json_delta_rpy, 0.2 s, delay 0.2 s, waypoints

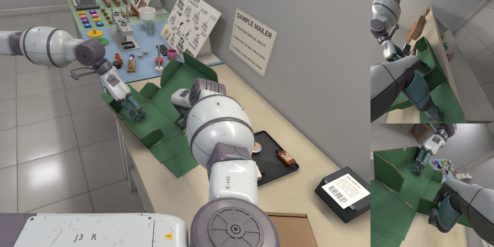R 811 -94 61, 34 6 -94, 7 99 9, 0, tips 23 48 133, 28 66 136, 9 55 79. L 702 127 18, 36 -3 -93, 2 100 -2, 119, tips 17 14 150, 32 -133 152, 5 -130 155. Base. Camera 285 -591 690, 53 51 -68, 73 -68 6

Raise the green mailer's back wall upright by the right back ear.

{"right": {"position": {"x": -47.8, "y": 3.3, "z": -19.0}, "rotation": {"roll": 4.0, "pitch": -16.6, "yaw": -2.4}, "thumb": {"thumb_x": 4.4, "thumb_y": 16.9, "thumb_z": -9.7}, "index": {"index_x": 4.2, "index_y": -17.5, "index_z": -12.5}, "middle": {"middle_x": 0.0, "middle_y": 0.0, "middle_z": -0.1}}, "left": {"position": {"x": 2.8, "y": 0.8, "z": -17.5}, "rotation": {"roll": -0.8, "pitch": 1.0, "yaw": 0.7}, "grip": 0.92, "thumb": {"thumb_x": 9.4, "thumb_y": -5.7, "thumb_z": 1.3}, "index": {"index_x": -1.2, "index_y": -3.0, "index_z": -2.0}, "middle": {"middle_x": 0.0, "middle_y": -0.2, "middle_z": 0.0}}, "base": {"forward": 0.0, "left": 0.2, "turn_left": 0.1}}
